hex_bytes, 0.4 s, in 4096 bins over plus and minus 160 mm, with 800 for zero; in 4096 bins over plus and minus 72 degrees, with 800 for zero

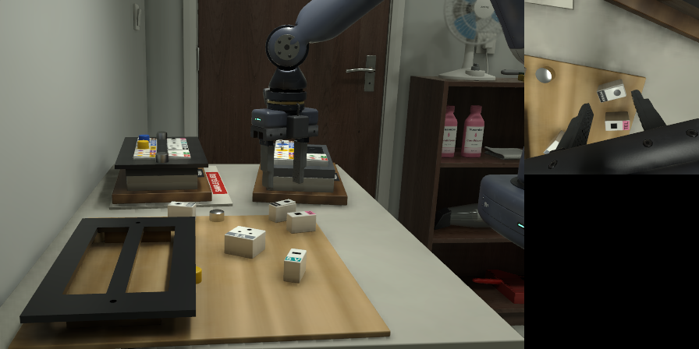R 42 224 916, 0 100 0, 82 0 57, 56. Base. Camera 308, 1 23 97, 100 -2 0

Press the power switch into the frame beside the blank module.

7FC8069B67FF8007F27E7800800800
